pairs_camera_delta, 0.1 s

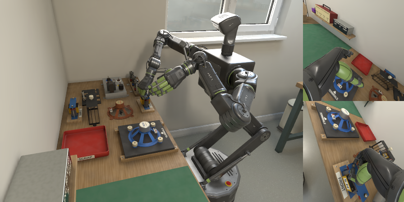R -30 -19 1279, -1 87 50, -56 41 -72, 6, tips 17 32 106, 18 63 108, 6 43 74, -10 40 66, -21 39 60. L 16 -81 913, -78 32 53, 36 -46 81, 96, tips 15 12 123, 21 -106 124, 4 -106 125, -13 -107 122, -28 -104 102. Base. Camera 698, 2 -87 -49

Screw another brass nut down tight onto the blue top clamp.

R: position x=-2 y=+0 z=-2 rotation rx=+0.0 ry=-13.2 rz=-7.1 thumb thumb_x=+0 thumb_y=-1 thumb_z=-1 index index_x=+0 index_y=+0 index_z=+0 middle middle_x=+0 middle_y=+0 middle_z=+0 ring ring_x=+0 ring_y=+0 ring_z=-1 little little_x=+0 little_y=+0 little_z=+0 | L: position x=+0 y=+0 z=+0 rotation rx=+0.0 ry=+0.0 rz=-0.1 | base forward=+0 left=+0 turn_left=+0.0
